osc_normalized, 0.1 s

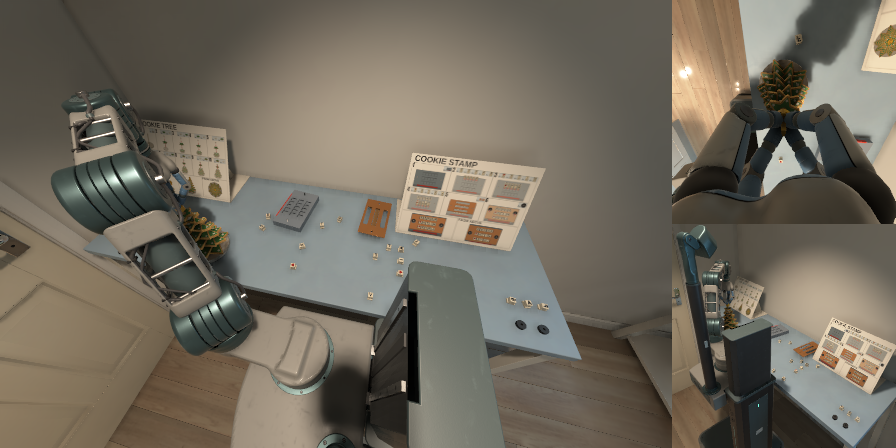R 520 -277 239, 0 0 -100, -71 -70 0, 7, tips 0 -14 155, 12 0 155, 0 12 155, -13 0 155. Base. Head -78 50. Camera -44 88 703, 13 -63 -77, -98 -21 0

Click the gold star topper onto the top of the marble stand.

[0.000, 0.000, -0.013, 0.000, 0.000, 0.000, 1.00, 0.000, -0.007, 0.000, 0.000, 0.000, 0.000, 0.000, 0.000, 0.000, 0.000, 0.000, 0.000, 0.000, 0.000, 0.000, 0.000, 0.000]
